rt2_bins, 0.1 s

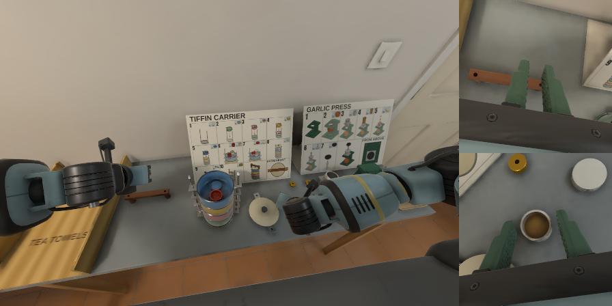R 425 -281 33, 53 -36 -77, -57 -82 0, 50. L 517 228 172, 68 0 -74, -1 -100 -1, 17. Base. Head -7 45. Camera 179 -10 568, 70 -9 -71, -13 -99 0

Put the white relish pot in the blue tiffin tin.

0 128 128 128 128 128 128 233 128 128 128 128 128 128 215 128 128 128 128 128
